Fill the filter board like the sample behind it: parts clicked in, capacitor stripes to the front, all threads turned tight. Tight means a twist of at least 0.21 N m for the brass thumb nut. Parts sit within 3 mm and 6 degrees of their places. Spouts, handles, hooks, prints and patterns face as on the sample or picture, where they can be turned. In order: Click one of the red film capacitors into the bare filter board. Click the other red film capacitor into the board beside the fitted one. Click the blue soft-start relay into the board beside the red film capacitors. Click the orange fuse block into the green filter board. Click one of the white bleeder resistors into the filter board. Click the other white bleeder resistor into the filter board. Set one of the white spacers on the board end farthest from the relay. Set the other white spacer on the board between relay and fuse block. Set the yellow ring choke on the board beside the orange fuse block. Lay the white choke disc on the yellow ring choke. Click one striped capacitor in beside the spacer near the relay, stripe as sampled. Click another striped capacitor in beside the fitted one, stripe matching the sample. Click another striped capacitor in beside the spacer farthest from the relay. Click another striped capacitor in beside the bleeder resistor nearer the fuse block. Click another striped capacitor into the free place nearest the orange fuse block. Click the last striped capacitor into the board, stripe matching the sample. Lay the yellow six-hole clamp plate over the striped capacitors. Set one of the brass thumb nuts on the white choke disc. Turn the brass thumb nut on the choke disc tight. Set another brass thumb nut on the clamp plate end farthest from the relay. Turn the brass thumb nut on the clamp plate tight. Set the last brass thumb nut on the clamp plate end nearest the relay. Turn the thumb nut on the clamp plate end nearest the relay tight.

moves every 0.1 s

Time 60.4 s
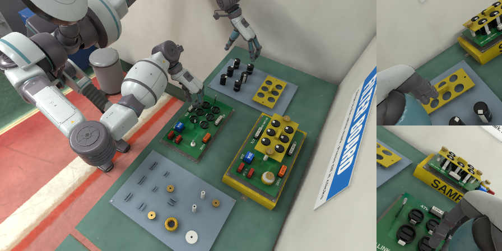C554 R509702430504600498582496443013t521541652i534573655m508575655e429662347 L566683492500600500416500554119t521514652i530370654m506370654e477619599

R503470460500499500500t501493501i500509500m501508500e476485476
R503481452e471491473
R503490448e468497472
R503495448e468500474
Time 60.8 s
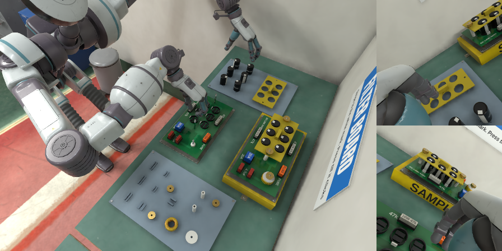C554 R510695409504600498582496444026t521536653i534581655m509581655e418658336 L566683492500600500416500554119t521514652i530370654m506370654e477620599

R503497448e467500476
R503499448500499499500e467501478
R504500447i499500500e470502481
R503502447e470504482
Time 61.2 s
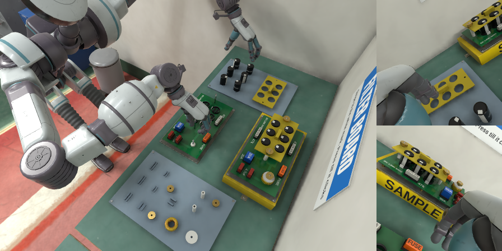C554 R512694386504600498583495444026t522535653i534582655m509581655e404658326 L566683492500600500416500554119t521514652i530370654m506370654e477620599

R504500448499500500500e473502485
R503500448e473502486
R503500448e474503487
R503500447500499499500e476503489
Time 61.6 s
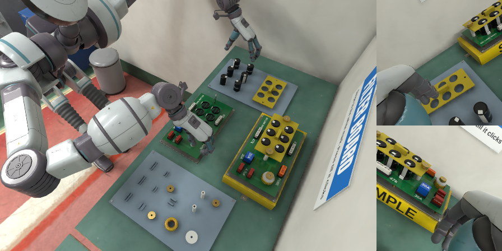C554 R514694363504600498583495445026t521535653i533582655m509581655e393659320 L566683492500600500416500554119t521514652i530370654m506370654e477620599

R503501447e479503491
R503503447e480503492
R503505449499500499500e484503494
R503508451e486504495
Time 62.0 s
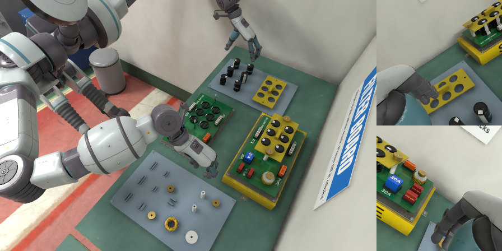C554 R516695341505600497584495446026t522535653i533582655m509581655e385660316 L566683492500600500416500554119t521514652i530370654m506370654e477620599

R502513457
R502518465
R501521479
R501520491
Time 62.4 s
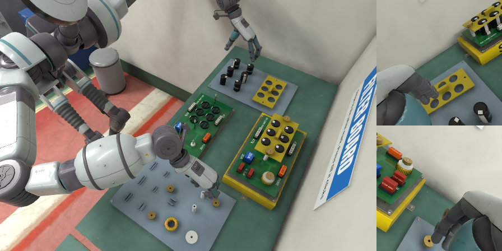C554 R517703328505600497584494445026t521535653i533582655m509581655e381664315 L566683492500600500416500554119t521514652i530370654m506370654e477619599

R500513498499499500500
hold
hold
hold
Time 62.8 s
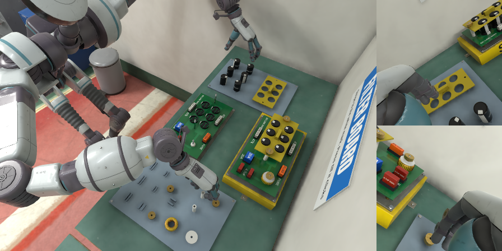C554 R516705328505600496584494446026t522535653i533582655m509581655e380666315 L566683492500600500416500554119t521514652i530370654m506370654e477619599

R500509500t500501500i500498500m500498500
R500519500t500504500i500494500m500495500e499506500
R500522501m500495500e499506500
R500517500t500504500i500494500m500495500
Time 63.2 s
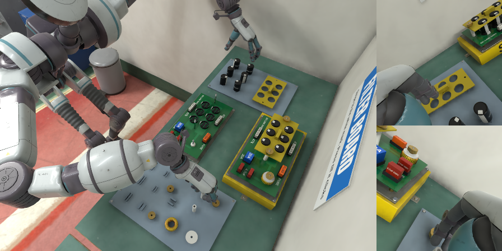C554 R517711328505600496584494446019t522538653i533577655m509577655e380668315 L566683492500600500416500554119t521514652i530370654m506370654e477619599

R500511500t500503500i500494500m500495500
R500507500t500503500i500494500m500495500
Rt500503501i500494500m500495500
Rt500503501i500494500m500495500
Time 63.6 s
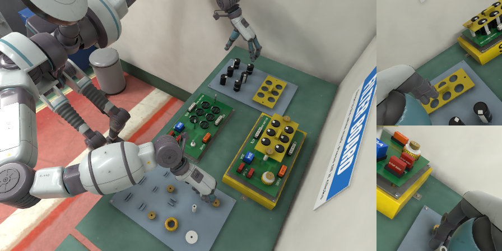C554 R517715328505600496584494446008t522542654i533569655m509571655e380670315 L566683492500600500416500554119t521514652i530370654m506370654e477619599

Rt500504500i500494500m500495500
Rt500502499i500497499m500499499
R500501500t500507498i499497498m500497498
Rt501512496i499495497m499495497
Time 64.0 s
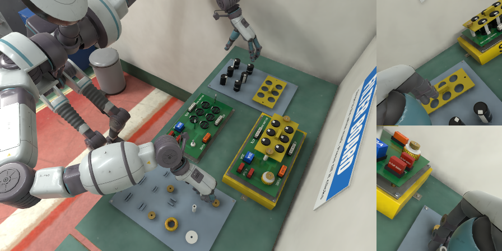C554 R517715328505600496584494446004t522544653i534566655m509569654e380670315 L566683492500600500416500554119t521514652i530370654m506370654e477619599

R500498500t501515495i498494497m499493497
R500485500
R500471502i498494498
R501459506e507481501
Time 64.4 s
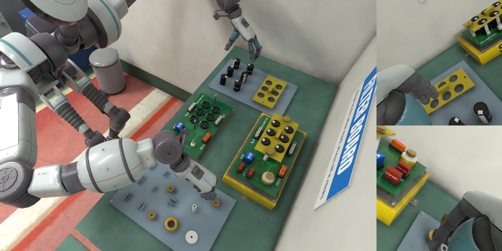C554 R517707329505600497584494446001t522546652i533566654m508569654e380668315 L566683492500600500416500554119t521514652i530370654m506370654e477619599

R502454512500500501500i499493498e510476502
R505457521501500502500e516477505
R507464531e520481507
R508472540500500502500e523484509
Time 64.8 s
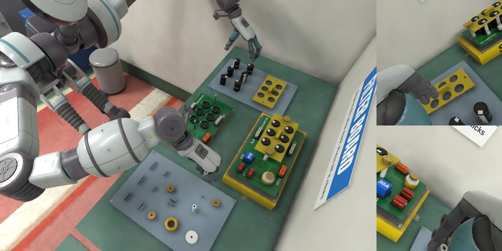C554 R518689339503600497584496446000t521547652i534565654m508569654e386658317 L566683492500600500416500554119t521514652i530370654m506370654e477619599

R508481545500500502500e526488511
R510488548e526491512
R510493549501500501500e527493513
R509497549501500502500e529495515
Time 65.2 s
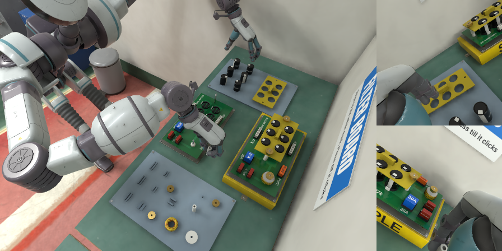C554 R522685360501600498584498446000t521547652i534565654m508569654e397654322 L566683492500600500416500554119t521514652i530370654m506370654e477619599

R509500549e529496516
R510500550500500501500e530495518
R510500550501500501500e530497519
R509500550501500502500e529496520
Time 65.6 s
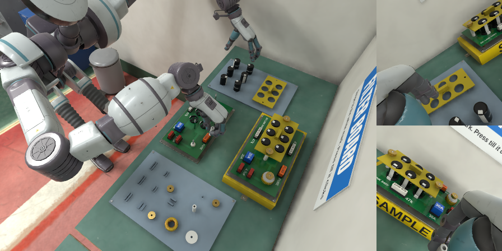C554 R526685382499600499584500446000t521547652i534565654m508569654e409652330 L566683492500600500416500554119t521514652i530370654m506370654e477619599

R509501549e531495523
R509500549e530495524
R509500549501500501500e531497526
R509499550501500502500e530497527
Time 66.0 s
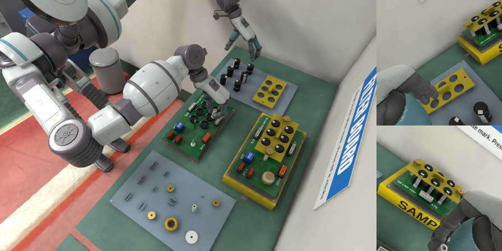C554 R529685403497600499584502446000t521547652i534565654m508569654e422650340 L566683492500600500416500554119t521514652i530370654m506370654e477619599

R509500550e529495529
R510500550e528496530
R509501549501500501500e527497531
R509504548e526498532
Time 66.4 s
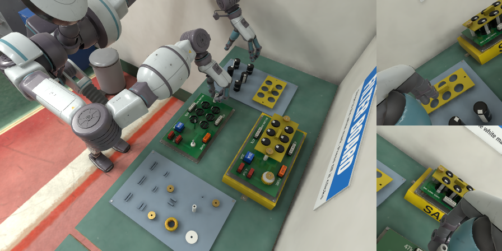C554 R533685425495600500584504446000t521547652i534565654m508569654e435649353 L566683492500600500416500554119t521514652i530370654m506370654e477619599

R509504546500500501500
R507508542
R506511535
R504515522501500500500
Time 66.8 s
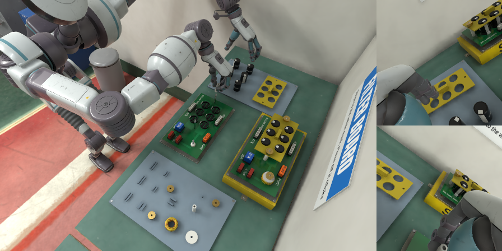C554 R535689442494600500584505446000t521547652i534565654m508569654e444650366 L566683492500600500416500554119t521514652i530370654m506370654e477619599

R502517510
R501512502
hold
hold
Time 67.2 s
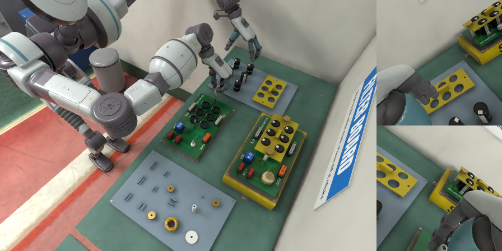C554 R536693443494600501584506446000t521547652i534565654m508569654e445653368 L566683492500600500416500554119t521514652i530370654m506370654e477619599

hold
R500500501
R499501501498500497500e498496497
R497502502496500493500
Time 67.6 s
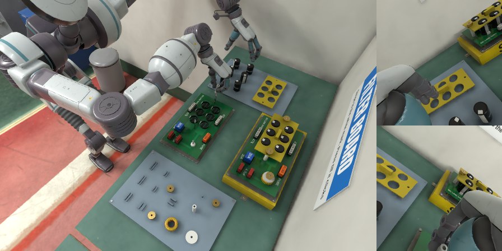C554 R536693443497600499584502446000t521547652i534565654m508569654e445652368 L566684492500600500416500554119t521514652i530370654m506370654e477619599

R496502502496500492500
R496503502496500493500
R498505501497500496500
R500506501
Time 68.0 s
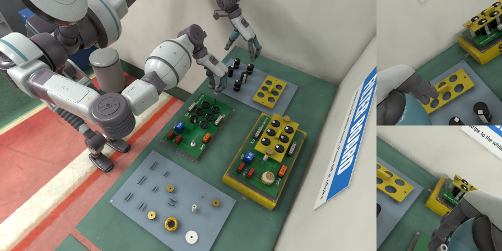C554 R535695444506600494584492446000t521547652i534565654m508569654e444652367 L566683492500600500416500554119t521514652i530370654m506370654e477620599

R500506500
R500505500
R500503500
hold
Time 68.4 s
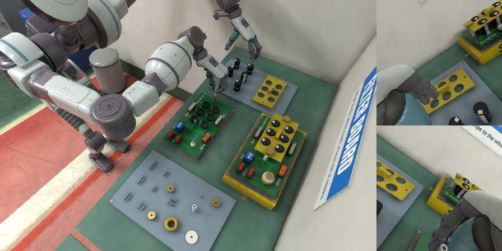C554 R535697444506600494584492446000t521547652i534565654m508569654e444653367 L566683492500600500416500554119t521514652i530370654m506370654e477620599

R500500500
hold
R500502500
R500509500
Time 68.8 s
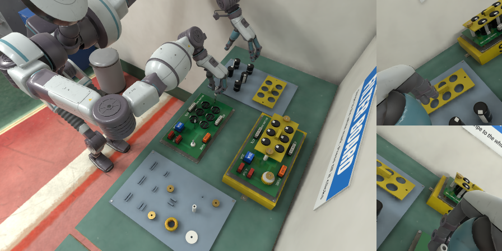C554 R535697444506600494584492446000t521547652i534565654m508569654e444653367 L566683492500600500416500554119t521514652i530370654m506370654e477620599

R500516500e499507498
R500521500e499509498
R500523500e499511498
R500522500e499511498
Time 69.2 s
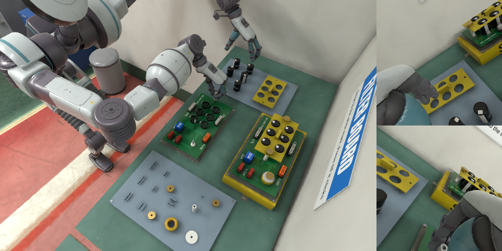C554 R535707444505600494584492446000t521547652i534565654m508569654e444657366 L566683492500600500416500554119t521514652i530370654m506370654e477620599

R500518500
R499513500
R499509500
R500505501
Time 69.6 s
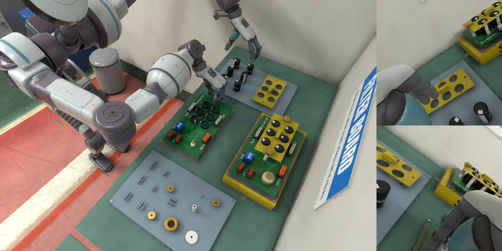C554 R535712444506600494584492446000t521547652i534565655m508569654e444661366 L566683492500600500416500554119t521514652i530370654m506370654e477620599

hold
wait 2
R500499500t501509497i499496498m500495497
R500498500t501501499i500504499m500502499
Rt500491501i501512500m501510500
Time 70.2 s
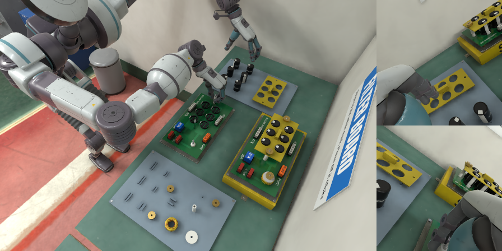C554 R535712444506600494584492446001t521547652i534567654m509570654e444661366 L566683492500600500416500554119t521514652i530370654m506370654e477620599

Rt500488501i500515501m500511500
Rt500488502i500513501m500511501
R500497500t500494500i499506500m500505500
R500486500t500498500i499501500m500501500
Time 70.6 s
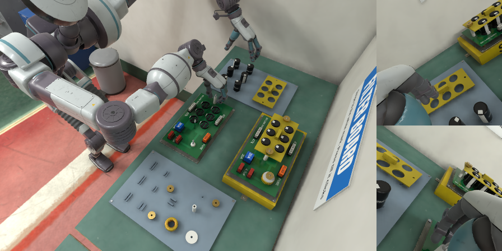C554 R535711444506600494584492446026t521535653i534581655m509582654e444661366 L566683492500600500416500554119t521514652i530370654m506370654e477620599

R499474497e498484497
R496469483e491481487
R493470468e483484476
R490482457e476492467
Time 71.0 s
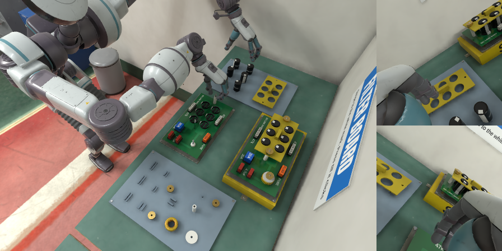C554 R534699437506600494584492446027t521534653i533581655m509581654e440654361 L566683492500600500416500554119t521514652i530370654m506370654e477619599

R489493451e473499465
R490498448e470502464
R490499449e469502466
R488500450501500501500e468501468
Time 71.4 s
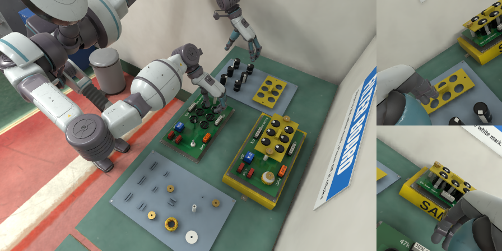C554 R529697415506600494584492446027t521534653i533581655m509581654e428654345 L566683492500600500416500554119t521514652i530370654m506370654e477620599

R488500449e467502469
R489501448e467504471
R489501449e466503473
R489499449e464501474
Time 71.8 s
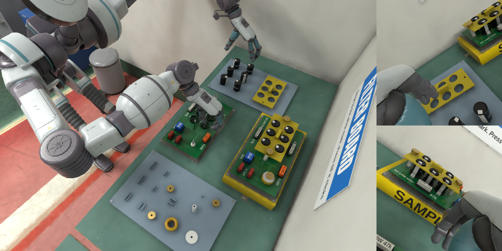C554 R525697393505600495584493446027t521534653i533581655m509581654e414655333 L566683492500600500416500554119t521514652i530370654m506370654e477620599

R488500449e464502476
R488501449e465504478
R489500449501500500500e467503481
R490500449e466502482
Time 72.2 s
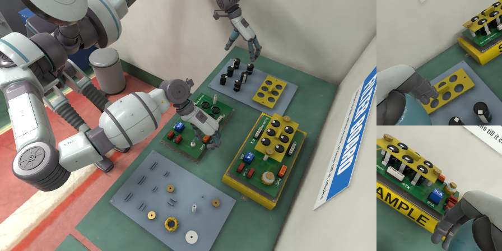C554 R520697371505600496584493446027t521534653i533581655m509581654e399656323 L566683492500600500416500554119t521514652i530370654m506370654e477620599

R489499449e469502485
R488500449e468503486
R489500449e471502488
R489500449e471502489
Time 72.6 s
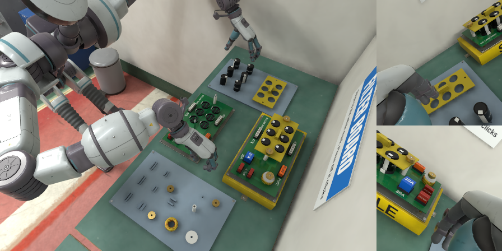C554 R515697349505600496584494446027t521534653i533581655m509581654e386657317 L566683492500600500416500554119t521514652i530370654m506370654e477620599

R489502450e474503491
R489502450e475503492
R489505451e476503493
R490508456e481505495
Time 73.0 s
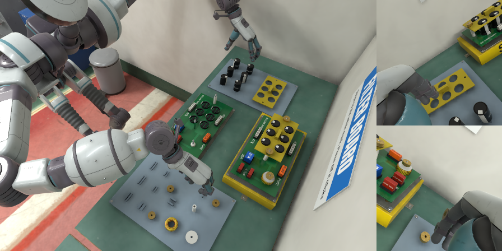C554 R511698327505600496584494446027t521534653i533581655m509581654e375659313 L566683492500600500416500554119t521514652i530370654m506370654e477620599

R492511464e484506496
R494516477e488507497
R498517489
R500511496500500500500
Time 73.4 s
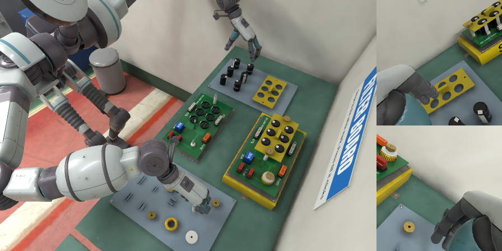C554 R509704316505600496584494446027t521534653i533581655m509581654e370661312 L566683492500600500416500554119t521514652i530370654m506370654e477620599

hold
hold
hold
R500509500t500504500i500496500m500497500
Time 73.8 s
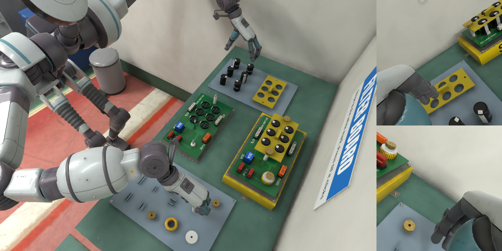C554 R509705316505600496584494446027t521534653i533581655m509581654e370662312 L566683492500600500416500554119t521514652i530370654m506370654e477620599

R500519500t500505500i500494500m500496500
R500522500t500505500i500494500m500496500
R500517500t500504500i500494500m500496500
R500511500t500504500i500494500m500496500
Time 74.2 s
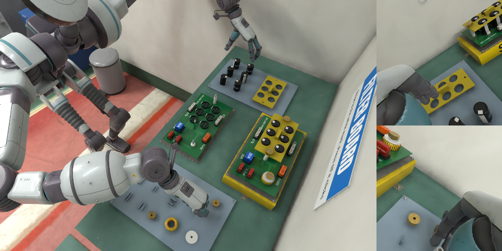C554 R509713316505600496584494446016t522540653i533575655m509577654e370666312 L566683492500600500416500554119t521514652i530370654m506370654e477620599

R500506500t500504500i500494499m500496500
R500503500t500504500i500494499m500495500
Rt500504500i500494500m500495500
Rt500504500m500495500
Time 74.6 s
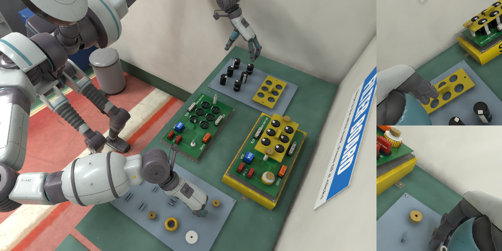C554 R509715316505600496584494446005t522544653i534567655m509572655e370667312 L566683492500600500416500554119t521514652i530370654m506370654e477620599

Rt500502499i500500499m500499499
Rt500508497i499499498m500498498
Rt501513496i499497498m500495497
R500498500t501513496i499495498e500495500
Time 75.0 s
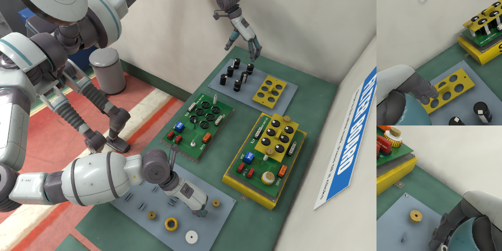C554 R509715316505600496584494446003t522546653i533567654m509571654e370667312 L566683492500600500416500554119t521514652i530370654m506370654e477620599

R500484500i499494498m499493497e501491500
R500468502m499492497e503486500
R500457507500500501500e504481500
R501453514t501511496m500494497e507479501
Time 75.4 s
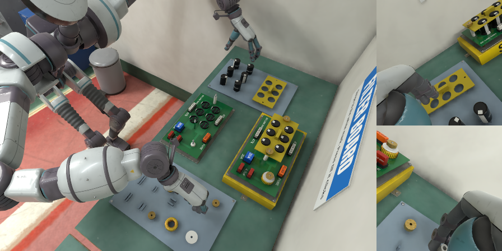C554 R508704317505600496584494446000t522547652i534566654m509570654e370661312 L566683492500600500416500554119t521514652i530370654m506370654e477620599

R502456525500500502500e511480503
R502464536e514483504
R503473544500500502500e516485505
R503483548e519489506
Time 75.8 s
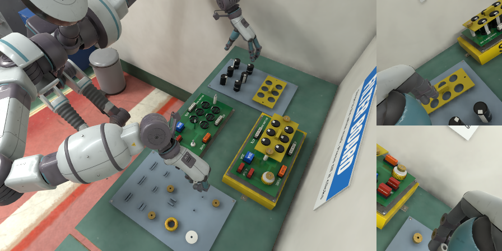C554 R509689328503600496584495446000t522548652i534566654m509571654e376653313 L566683492500600500416500554119t521514652i530370654m506370654e477620599

R503489552500500502500e521491507
R502497552e522492508
R503498553500500502500
R503499553
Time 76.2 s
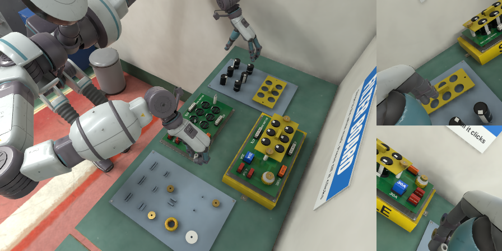C554 R509685350501600496584497446000t522548652i534566654m509571654e385650317 L566683492500600500416500554119t521514652i530370654m506370654e477619599

R502501553e526495511
R502500552500500502500e528493513
R503500552e532495516
R503501553501500502500e533495518
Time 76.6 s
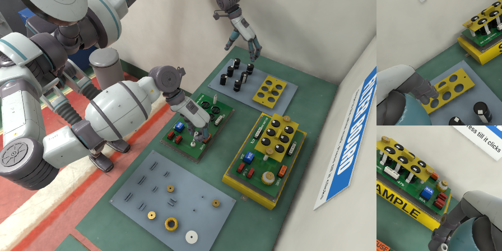C554 R510685376499600496584499446000t522548652i534566654m509571654e398648323 L566683492500600500416500554119t521514652i530370654m506370654e477619599

R502503552e532495519
R502504551500500502500e531497519
R502508545e529499519
R502511538e523500516
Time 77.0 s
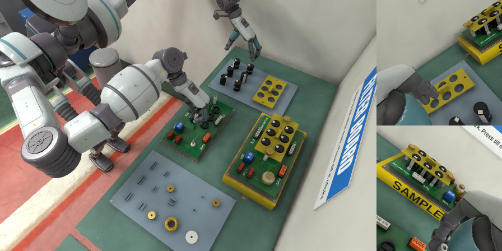C554 R510687398497600496584501446000t522548652i534566654m509571654e411646331 L566683492500600500416500554119t521514652i530370654m506370654e477619599

R501515524500500501500
R500517513
R500513504
hold
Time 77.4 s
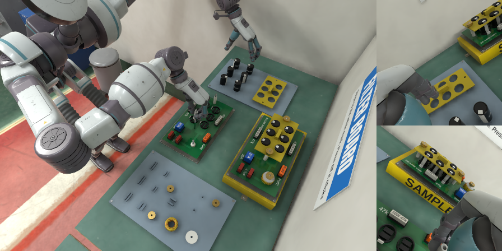C554 R511693405496600496584501445000t522548652i534566654m509571654e415649334 L566683492500600500416500554119t521514652i530370654m506370654e477619599

hold
hold
R500500501500500499500
R498502502499500496500
